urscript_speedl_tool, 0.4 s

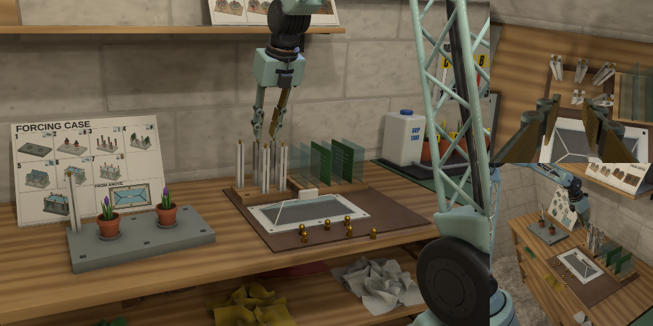R 65 302 1220, -13 94 31, 94 2 34, 38. Camera 550, 0 32 95, 100 -1 0

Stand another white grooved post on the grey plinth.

speedl(in_tool([0.000, 0.025, 0.058, 0.00, 0.00, 0.00]), a=5)
rq_move(201)
